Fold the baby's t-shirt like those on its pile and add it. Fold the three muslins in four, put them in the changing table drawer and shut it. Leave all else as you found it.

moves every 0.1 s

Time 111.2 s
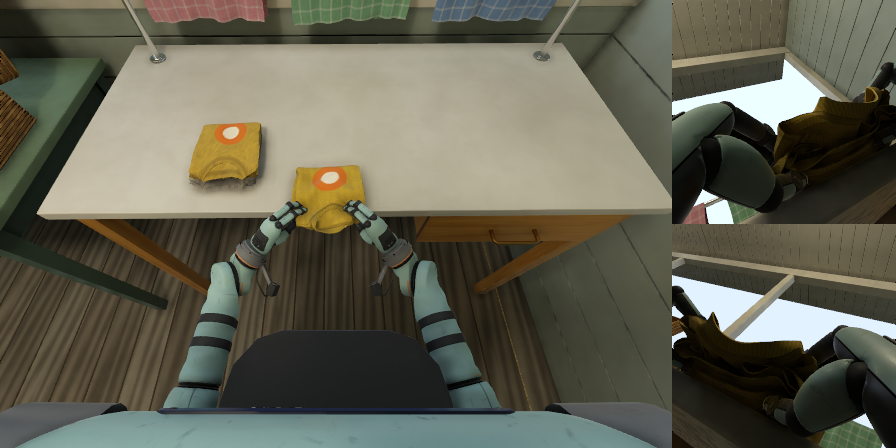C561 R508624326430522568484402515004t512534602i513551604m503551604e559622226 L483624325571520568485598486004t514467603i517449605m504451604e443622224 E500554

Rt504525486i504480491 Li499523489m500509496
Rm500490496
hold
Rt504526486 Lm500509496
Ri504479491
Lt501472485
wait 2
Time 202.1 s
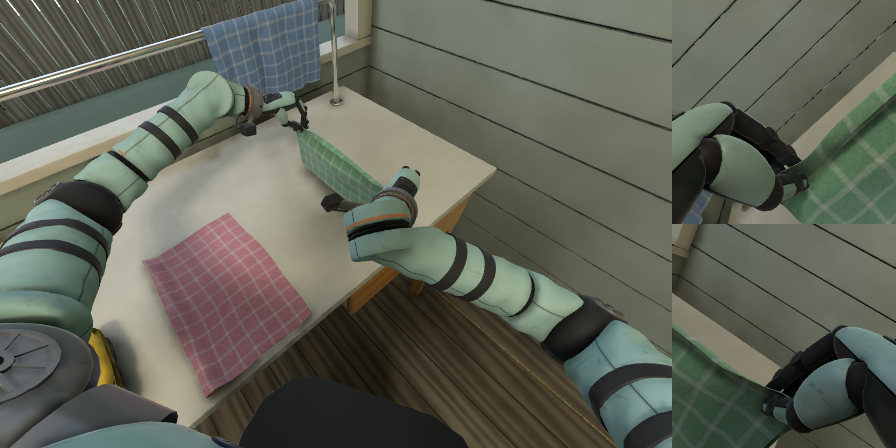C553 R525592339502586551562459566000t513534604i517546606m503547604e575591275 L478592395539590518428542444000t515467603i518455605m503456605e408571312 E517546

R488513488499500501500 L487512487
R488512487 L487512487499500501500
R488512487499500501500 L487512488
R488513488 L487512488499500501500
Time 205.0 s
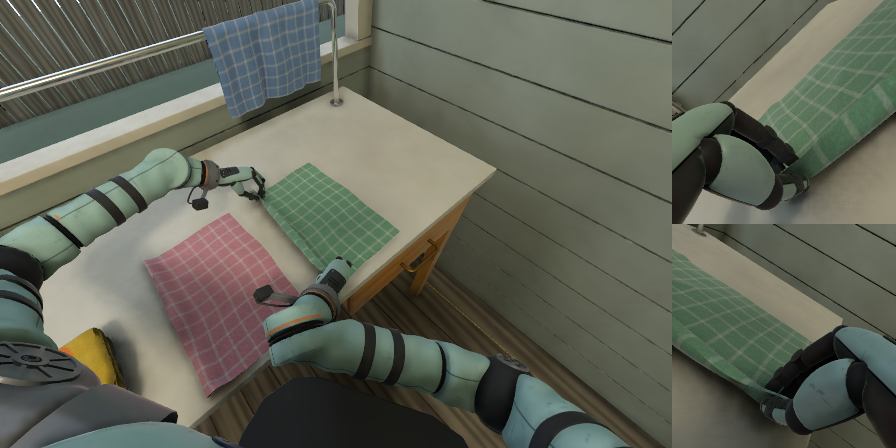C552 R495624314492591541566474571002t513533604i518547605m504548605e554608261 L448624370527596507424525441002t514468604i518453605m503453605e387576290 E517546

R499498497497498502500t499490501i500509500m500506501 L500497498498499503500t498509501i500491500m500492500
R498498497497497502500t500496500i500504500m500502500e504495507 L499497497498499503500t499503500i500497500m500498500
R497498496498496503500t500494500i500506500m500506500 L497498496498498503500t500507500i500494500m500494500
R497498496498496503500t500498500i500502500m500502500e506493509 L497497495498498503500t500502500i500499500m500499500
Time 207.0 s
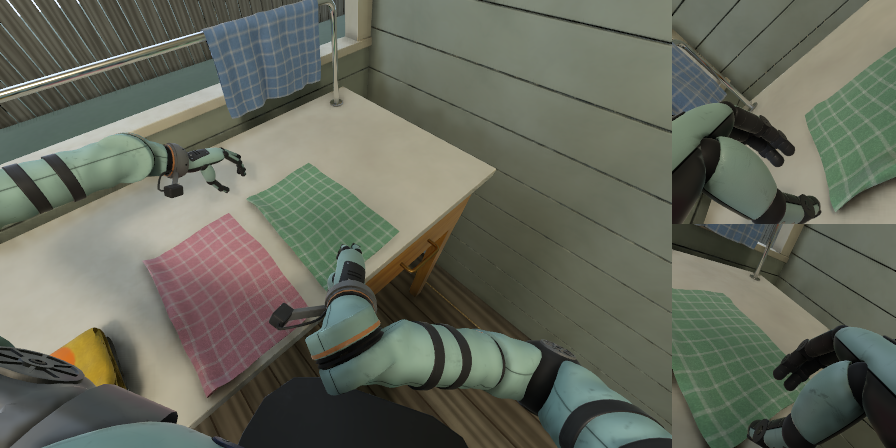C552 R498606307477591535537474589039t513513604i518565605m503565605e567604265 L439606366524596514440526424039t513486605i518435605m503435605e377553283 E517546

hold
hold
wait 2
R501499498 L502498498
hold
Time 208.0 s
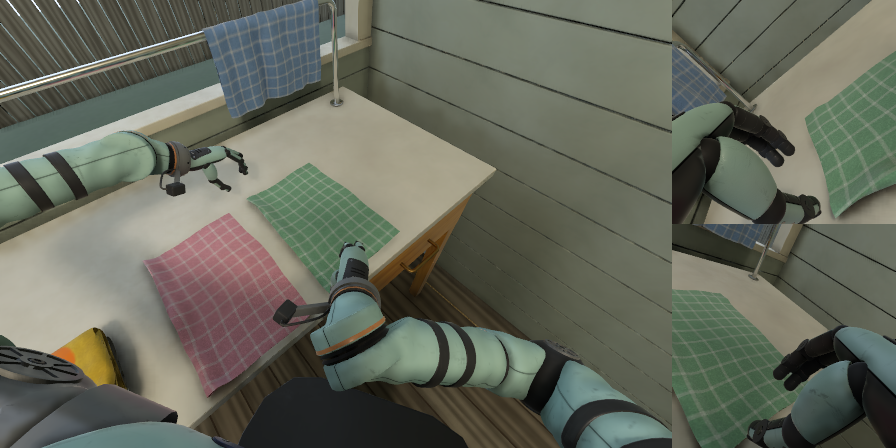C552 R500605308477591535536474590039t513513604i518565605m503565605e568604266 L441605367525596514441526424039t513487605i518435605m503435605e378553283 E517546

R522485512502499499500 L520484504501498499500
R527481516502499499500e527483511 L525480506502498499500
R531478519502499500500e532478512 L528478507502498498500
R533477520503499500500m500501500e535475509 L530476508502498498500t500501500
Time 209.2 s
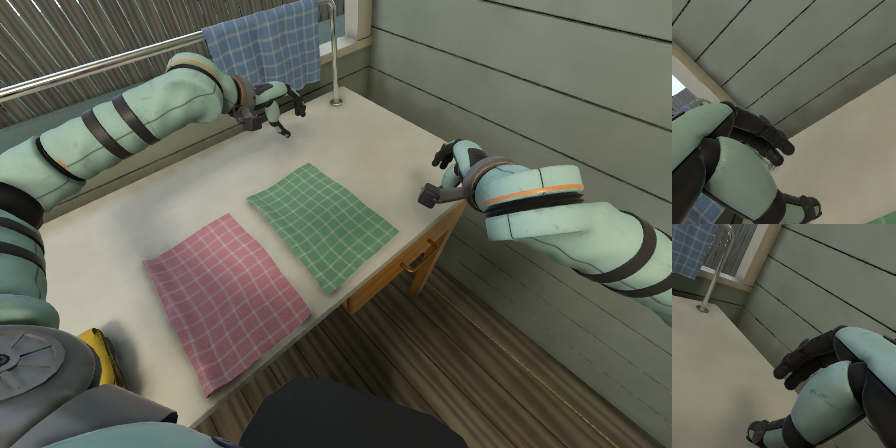C552 R541577335479588543529464588041t513513604i518566605m503566605e607575268 L478577378531592523452536420041t513487605i518434605m503434605e394558305 E517546

R534476519503498500500 L531476507502497498500
R534476520503498500500 L531476507502498498500
R533476520503499499500 L531476507503498498500
R533476520503499499500t500499500m500501500 L530476507503497498500t500501500
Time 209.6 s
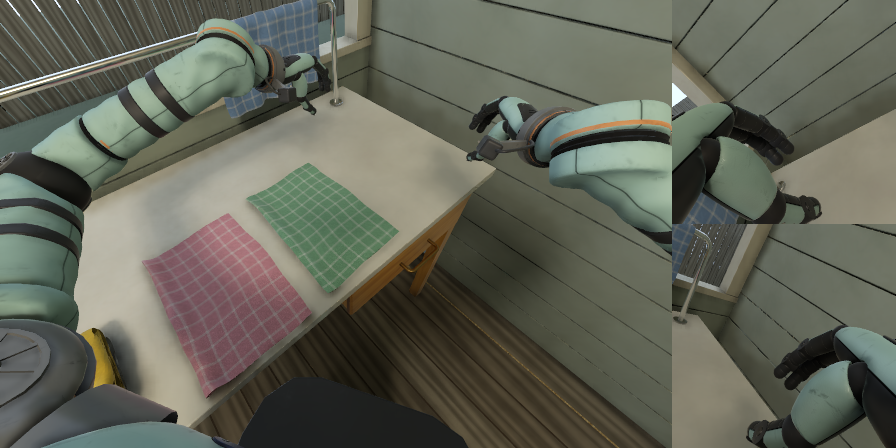C552 R556566345478586546527460588041t513513604i518566605m503566606e614567263 L492567382532591527456540420041t513487605i518433605m503433605e405558314 E517546

R533477520503499499500 L530476508502497497500
R533476520503499499500 L530476508502498497500
R533476520503498499500 L530476507502498498500
R533476520503498499500i500501500 L530476507502497498500i500499500
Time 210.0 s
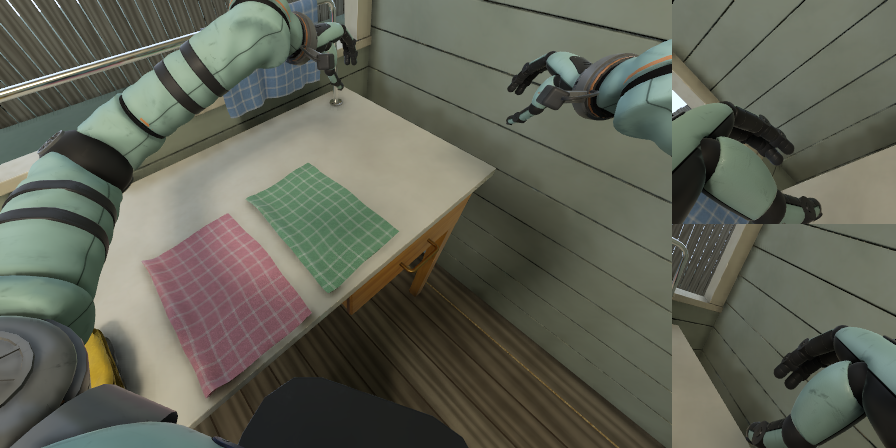C552 R571557355478585548524457587042t512512604i518567605m503567606e618561260 L505557386534589531460543419042t512488605i518433605m503433605e418556321 E517546

R533476520503499500500 L530476507502497498500
R533476520503499500500 L530476507503498498500
R533476520503499499500 L530476507503498498500
R532476520503499499500t500499500 L529477507502497498500t500501500m500499500
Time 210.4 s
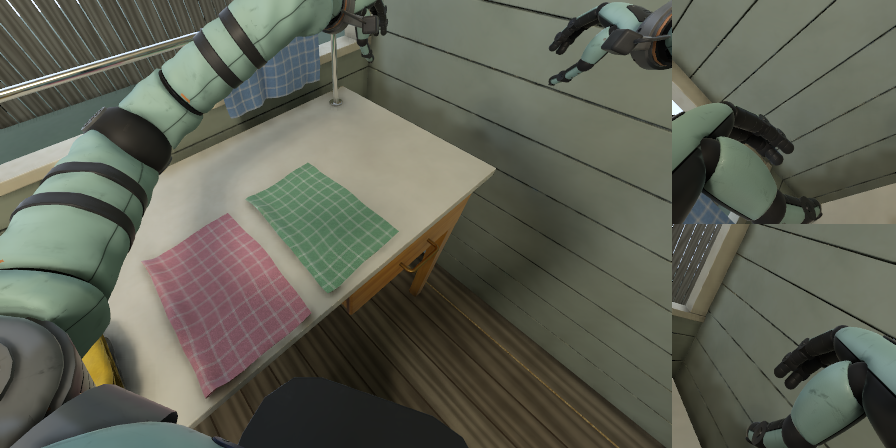C552 R585546364478583551522453586043t512512604i518567605m503567606e619555261 L519547390535587535464547419043t512488605i518433605m503433605e432551326 E517546

R530477519503499499500 L528478507502497497500
R527480517503499499500 L525479506
R521484513 L519483504502499498500
R514487509502500499500 L513487503
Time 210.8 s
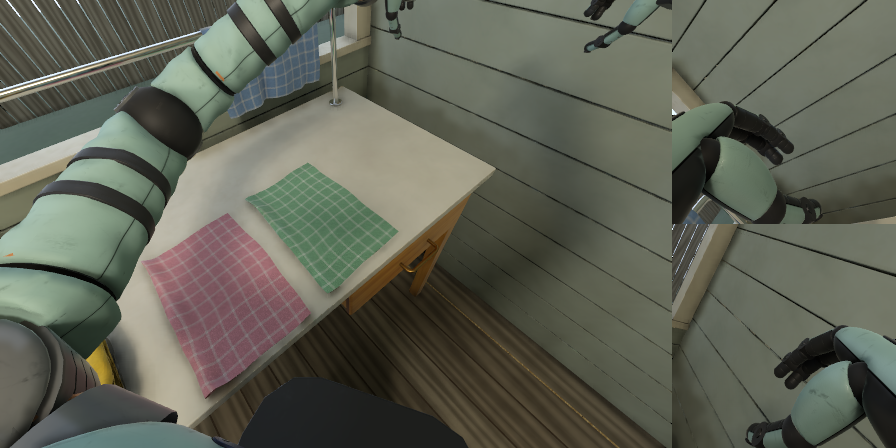C552 R597539372477582553520451585043t512511604i518567605m503567606e616550264 L529539393537585537468549419044t512489605i518433605m503432605e444546327 E517546

R506492504 L506492501501499499500
R501496500
R499498499500500500500
hold
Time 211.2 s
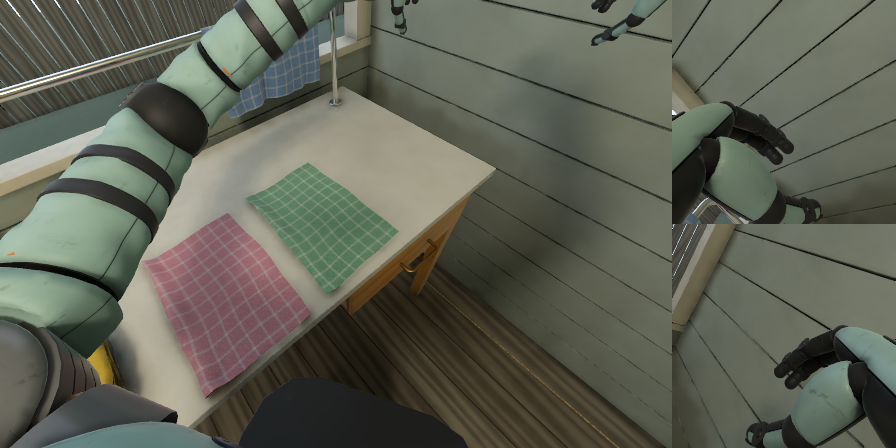C552 R598538373478581554520450584043t512511604i518567605m503567606e616549265 L530538393537585538469550419044t512489605i518433605m503432605e447545327 E517546

hold
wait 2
R498498498 L498498499
R497498499 L497498499
hold
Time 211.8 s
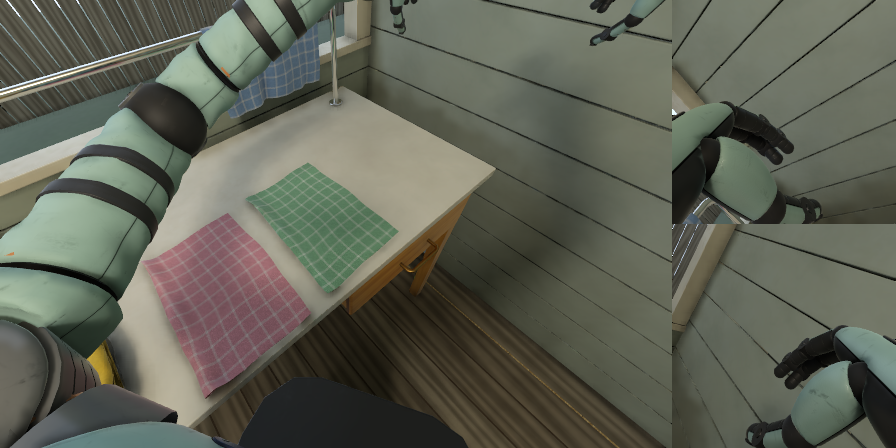C552 R598538373478581554520450584043t512511604i518567605m503567606e616549265 L530538393537585538469550419044t512489605i518433605m503432605e446545327 E517546

hold
hold
B501499502
B504495509
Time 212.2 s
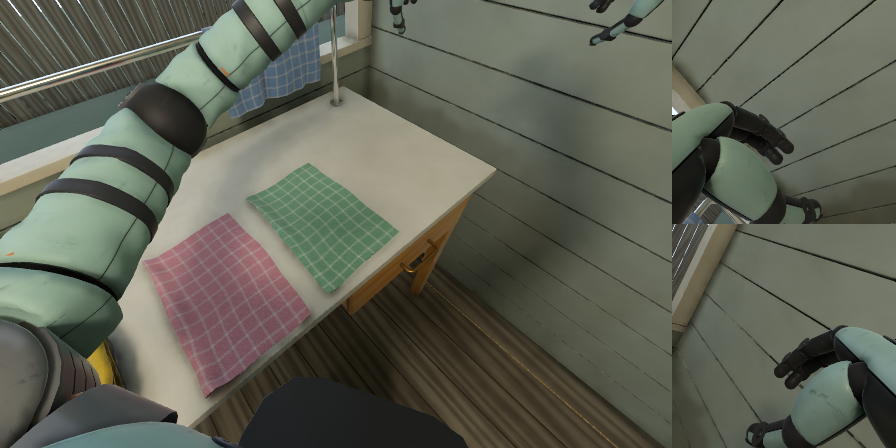C552 R598538373478581554520450584043t512511604i518567605m503567606e616549266 L530538393537585538469550419044t512489605i518433605m503432605e446545327 E517546

B507488518
B511482528
B516477537
R503500499 B520472545
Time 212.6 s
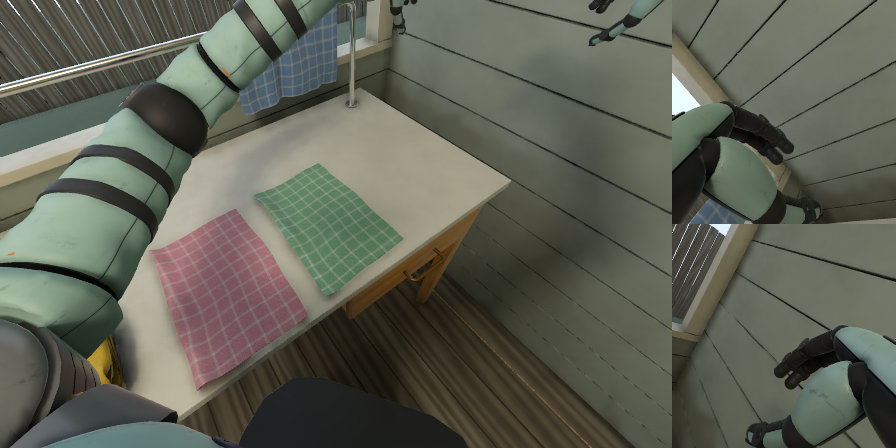C552 R598538373478581554519450584043t512511604i518567605m503567606e615549264 L530538394537585538469550419044t512489605i518433605m503432605e447546328 E517546

B523467553
B526464560
B529460566
L499499499 B532457571
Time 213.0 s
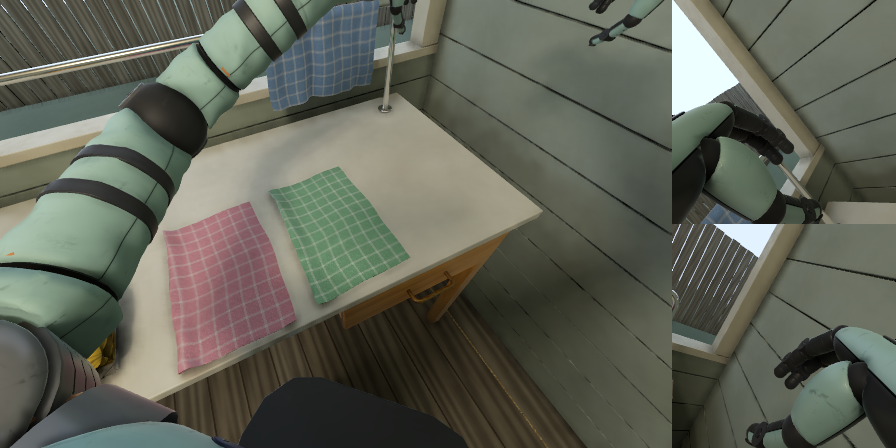C552 R598538373478581554519450584043t512511604i518567605m503567606e614549262 L530538394537585538469550419044t512489605i518433605m503432605e447545328 E517546

B534455575
B535454577
B536452579
B536452580
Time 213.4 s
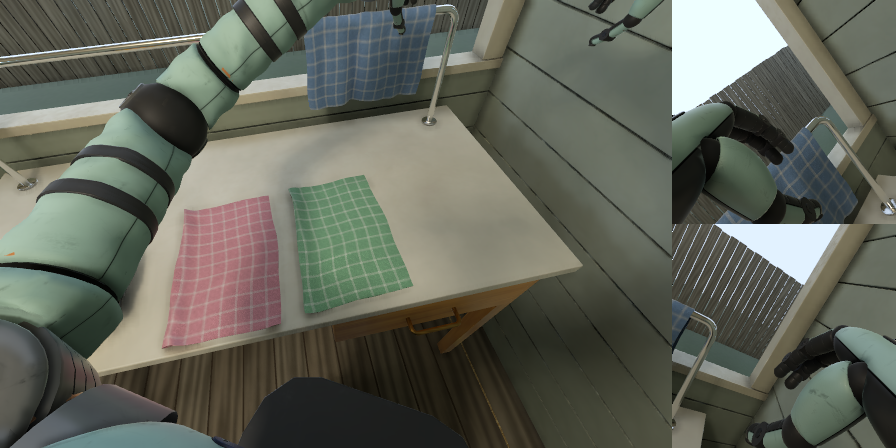C552 R598538373478581554520450584043t512511604i518567605m503567606e613549261 L530538394537585538469550419044t512489605i518433605m503432605e446546328 E517546

B535453579
B534454577
B533456573
B531459569
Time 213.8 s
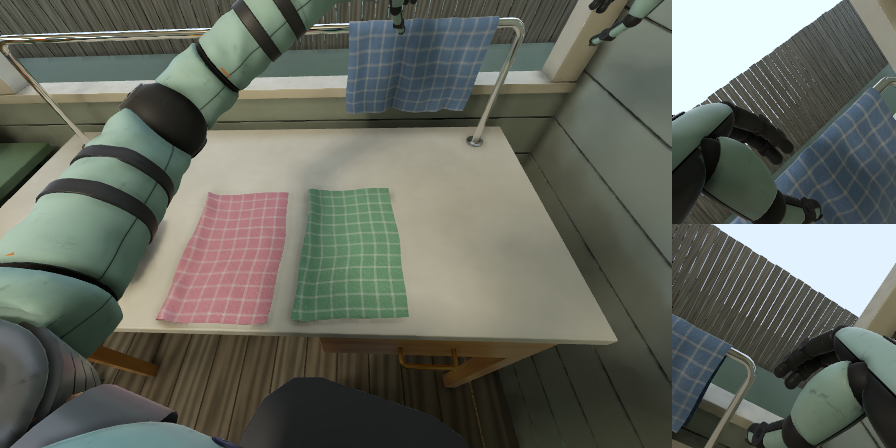C552 R597538373477581554520450584043t512511604i518567605m503567606e613549262 L530538394537585538468550419044t512489605i518433605m503432605e446546328 E517546

B528462563
B525465557
B522469550
B518474542
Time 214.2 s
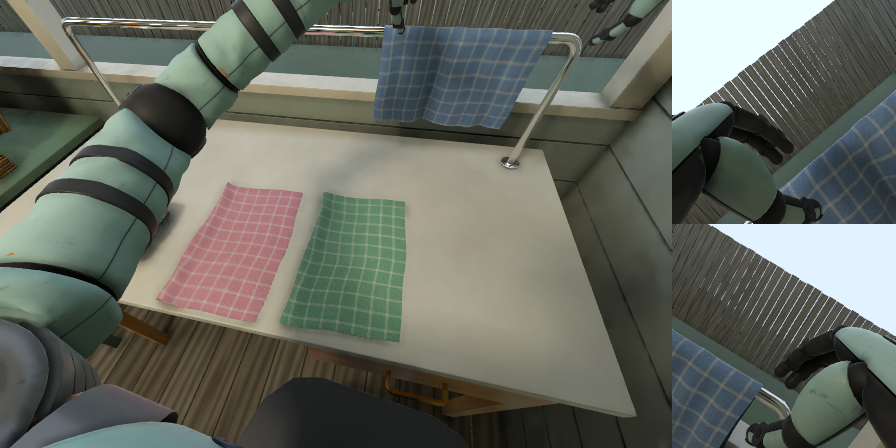C553 R597538373477581553520450584043t512511604i518567605m503567606e615549265 L529539393537585538468550419044t512489605i518433605m503432605e445546327 E517546

B514480533
B510486524
R496497498 B506491514
B502496505
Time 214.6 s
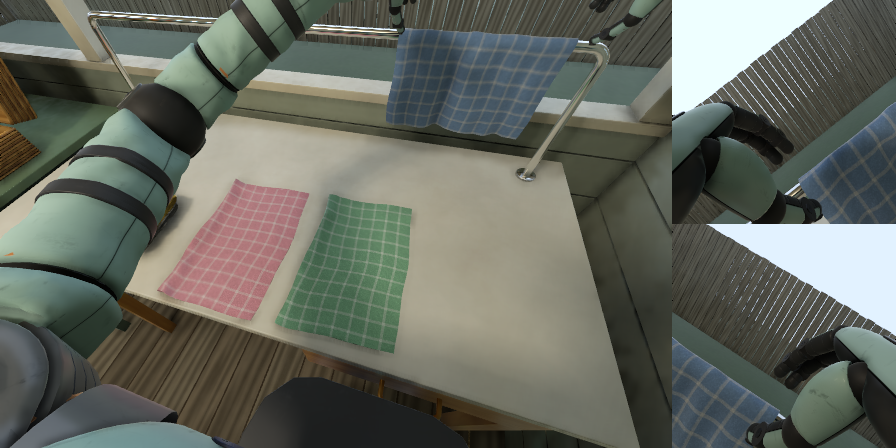C553 R597538372478581553520450584043t512511604i518567605m503567606e615549265 L529539393537585538469550419044t512489605i518433605m503432605e445545327 E517546

hold
hold
hold
hold
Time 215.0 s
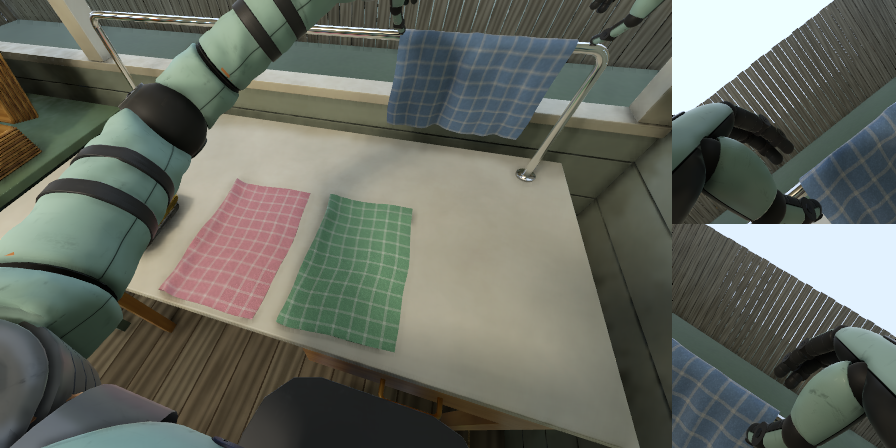C552 R598538373478581554520450584043t512511604i518567605m503567606e616549266 L530538394537585538469550419044t512489605i518433605m503432605e446546327 E517546

hold
hold
hold
hold
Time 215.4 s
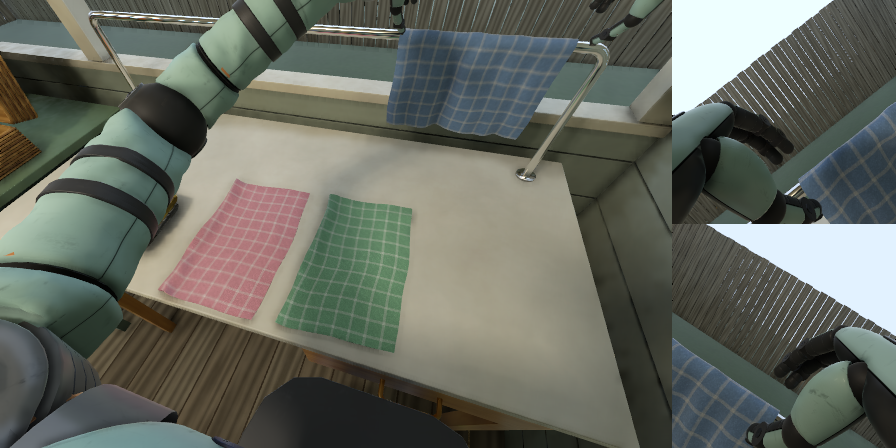C553 R597538373478581554520450584043t512511604i518567605m503567606e616549265 L530539393537585538469550419044t512489605i518433605m503432605e446545327 E517546

E489494
E466482
E439469
E425462
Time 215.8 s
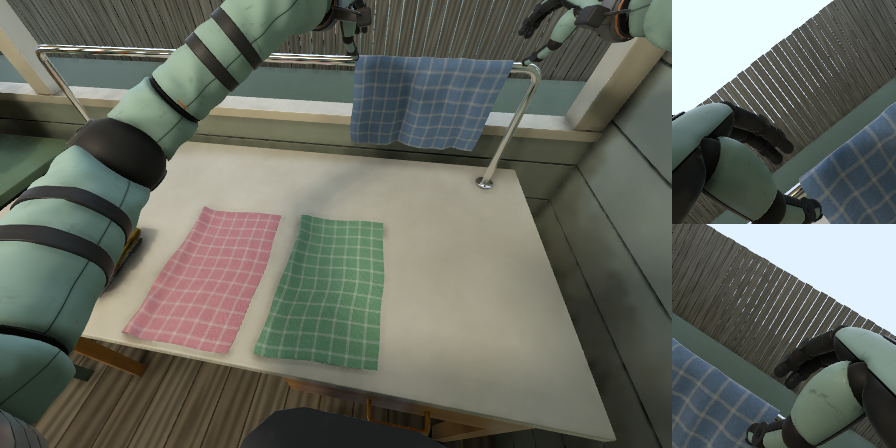C548 R574539385469581549506450586043t512511604i518567605m503567606e609551282 L503540395531585543482550415044t512489605i518433605m503432605e432547316 E508541

E433466
hold
hold
hold
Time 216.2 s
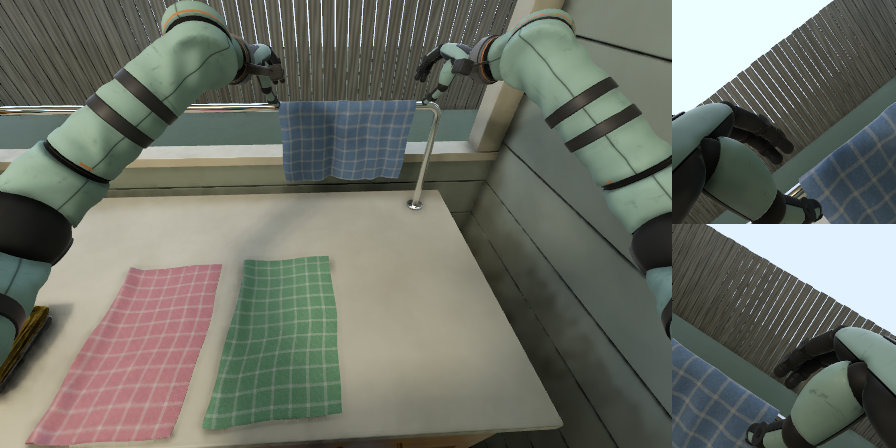C543 R544541394461581543490450586043t512511604i518567605m503567606e597552300 L473542391522585548498550413044t512489605i518433605m503432605e417549300 E497536

hold
hold
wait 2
R500500503 L499499503
R501501508 L498501508
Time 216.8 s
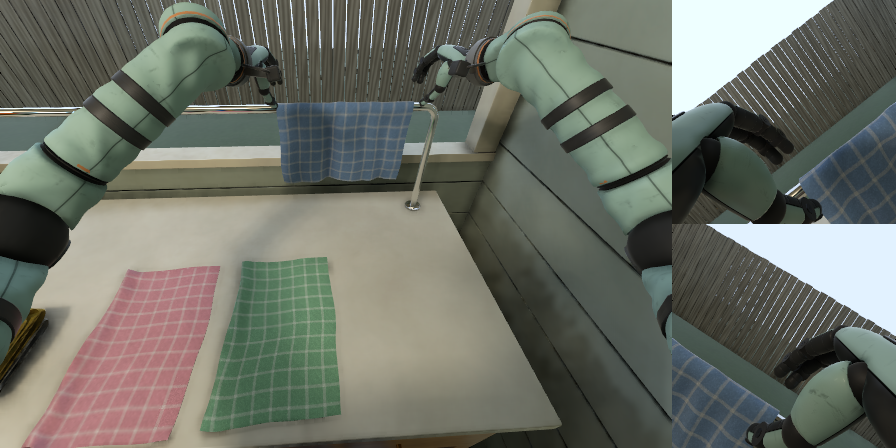C543 R543541395461581543489450586043t512511604i518567605m503567606e596552300 L472542391522585548498550413044t512489605i518433605m503432605e417548300 E497536

R502503512 L498502512
R502504515 L499503515
R501506517 L499506516
R501508516 L499508516
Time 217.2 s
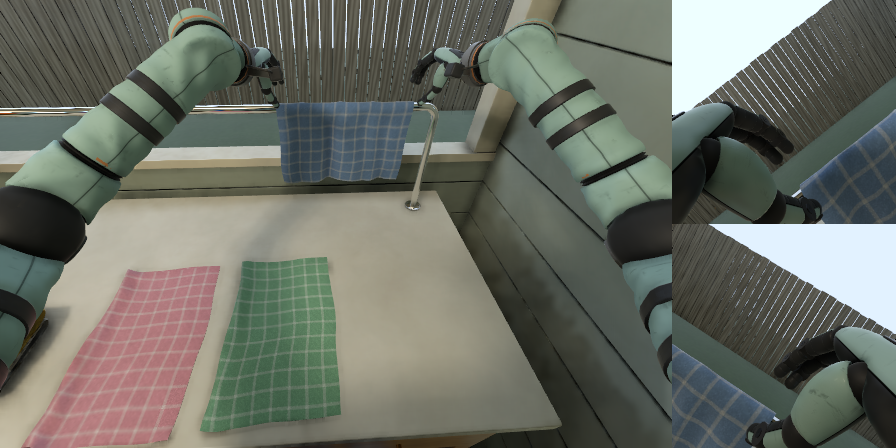C543 R544544402460582542489450586043t512511604i518567605m503567606e591552303 L472544399522585548498549413044t512489605i518433605m503432605e422548301 E497536

R499509514 L499508514
R498510513t500501500 L500509513t500499500i500501500m500501500
R497511512 L501510512
R496511510t500503500i500497500m500497500 L502511510t500497500i500503500m500503500
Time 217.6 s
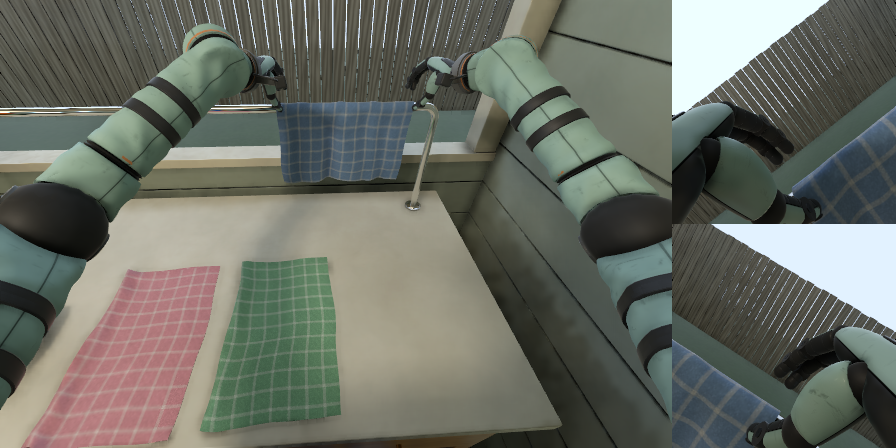C543 R544549409460582542489450586043t512511604i518567605m503567606e585552305 L472549406522585548498550413043t512488605i518433605m503433605e428548303 E497536

R494512508t500503500i500498500m500498500 L502513508t500496500m500501500
R493512505t501508499i500495499m500497499 L503513506t501492499i500505499m500503499
R493510503t500503500i500497500m500497500 L503511504t500499500i500501500m500501500
R494507501t500503500m500498500 L503508501t500497500i500503500m500502500
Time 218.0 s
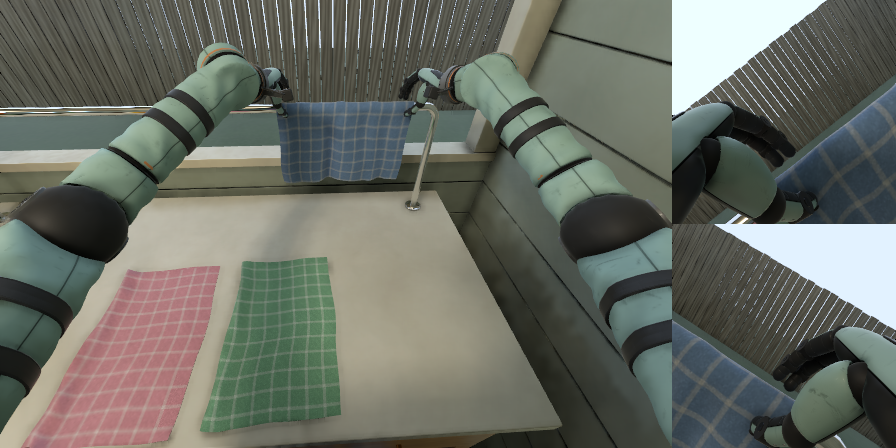C543 R542554412461581542489450586035t513516604i518563605m503564605e581554307 L473554409522585548498550413034t513483604i518437605m503435605e432549303 E497536

Rt500499500 L501504499t500501500i500501500
Rt500502500i500498500m500499500 Lt500497500i500502500
Rt500499500i500499500 Lt500501500i500499500m500501500
Rt500501500i500498500m500497500 Lt500498500i500502500m500503500
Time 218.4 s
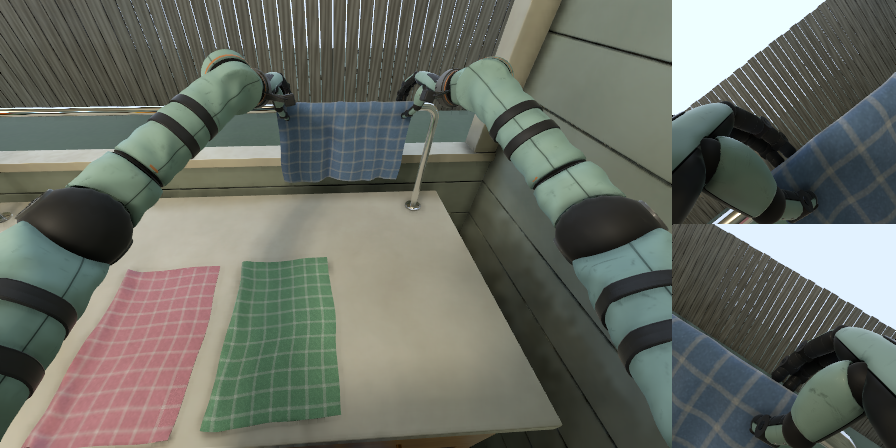C543 R540556413461581543489450586032t513517604i518562605m503562605e580554307 L474556410522585548498550413032t513482604i518438605m503437605e432550304 E497536

Rt500504500i500496500m500495500 Lt500496500i500504500m500505500
Ri500495500m500495500 Lm500505500
Rt500504500i500496500m500495500 Lt500496500i500504500m500505500
Rt500503500i500496500m500495500 Lt500496500i500504500m500505500
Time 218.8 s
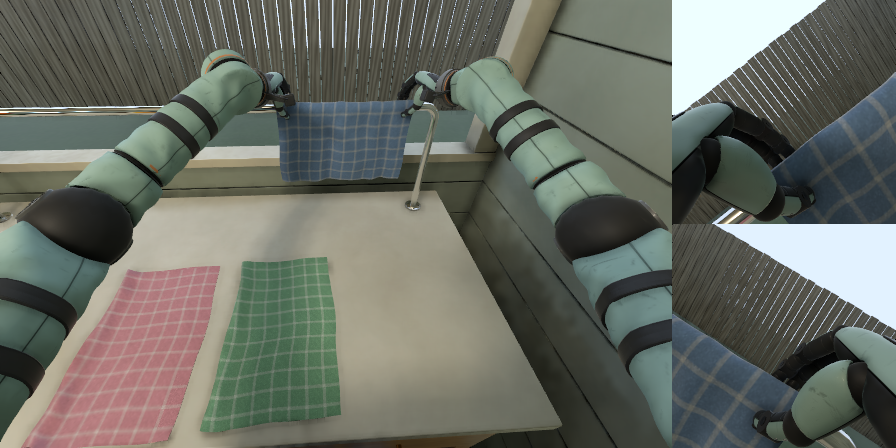C543 R540556413461581543489450586023t513521604i518557605m503557606e580554307 L474556410522585548498550413022t513478605i518443605m503443605e432550303 E497536

Rt500503500i500495500m500495500 Lt500496500i500504500m500505500
Rt500503500i500495500m500494499 Lt500496500i500505500m500505500
R499499497t500504500i500494500m500493499 Lt500496500i500505500m500505500
Ri500493499m500498499 Lt500495500i500506500m500506500
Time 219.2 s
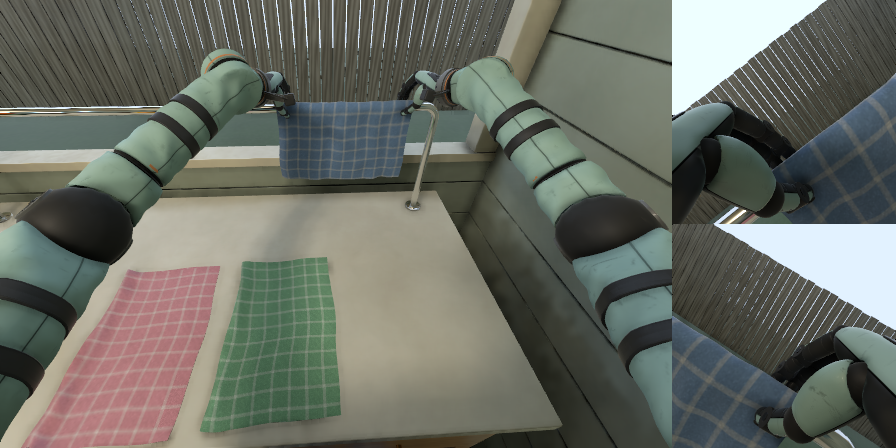C543 R540556413461581543490450586019t513524604i518555606m503555606e580554307 L474556410522585548498550413018t513476605i518444606m503447606e432550303 E497536

Rt499504500i500497499 Lt500493499i500502499m500507499
Rt500505500 Lt500496499i500505499m500503499
Rt500505500 Lt500491498i499508498m501505498
Rt500506499 Lt500487497i499511498m501507497
